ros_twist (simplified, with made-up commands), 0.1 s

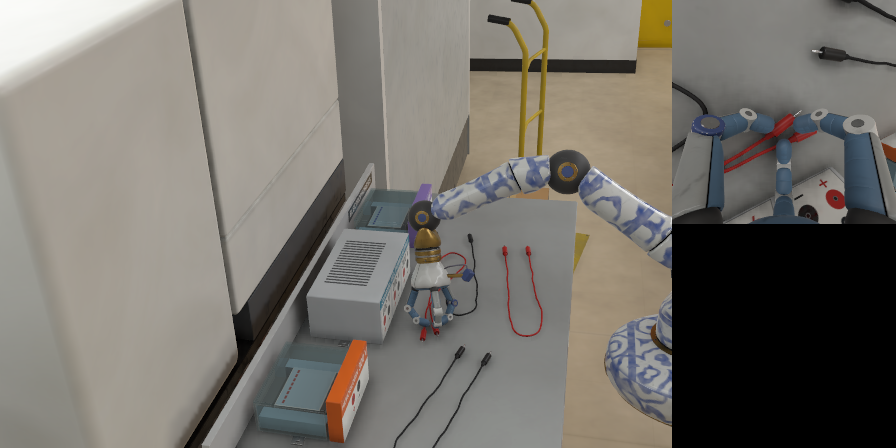R 605 70 13, -15 38 -91, 63 74 21, 24, tips 0 -21 133, 17 10 133, -17 10 132. Base. Camera 313 1601 1109, 28 -84 -47, -96 -28 -7

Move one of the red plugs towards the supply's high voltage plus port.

twist: {linear: {x: 0.001, y: 0.003, z: -0.024}, angular: {x: 0.00, y: 0.00, z: 0.00}}
gripper: {position: 0.024}
thumb: {thumb_x: 0.000, thumb_y: 0.000, thumb_z: 0.000}
index: {index_x: 0.000, index_y: 0.000, index_z: 0.000}
middle: {middle_x: 0.000, middle_y: 0.000, middle_z: 0.000}
cmd_vel: {linear: {x: 0.000, y: 0.000}, angular: {z: 0.00}}
